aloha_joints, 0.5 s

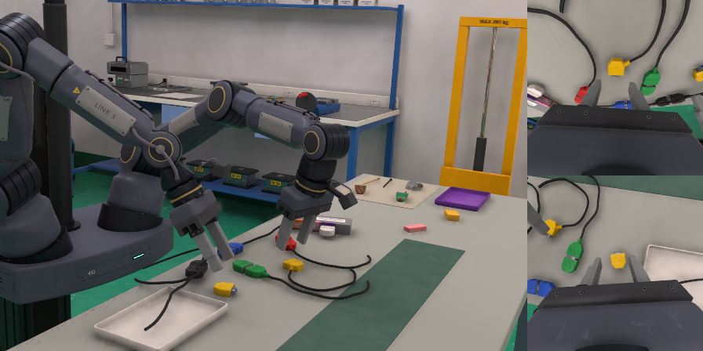R joints -11 29 6 103 -41 27 22, 553 -91 64, 48 19 -85, 36 -93 0, 50. L joints -16 64 -2 36 -15 102 7, 585 93 59, -31 5 -95, -18 -98 1, 50. Torso joints 387. Camera 1237 -935 480, -56 79 -23, 81 59 4
[-0.271, 1.126, -0.037, 0.636, -0.260, 1.788, 0.121, 0.45, -0.187, 0.508, 0.109, 1.796, -0.708, 0.468, 0.388, 0.45, 0.387]

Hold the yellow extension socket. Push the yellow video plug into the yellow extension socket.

[-0.265, 1.167, -0.041, 0.592, -0.252, 1.817, 0.142, 0.45, -0.112, 0.534, 0.154, 1.785, -0.675, 0.464, 0.274, 0.45, 0.387]
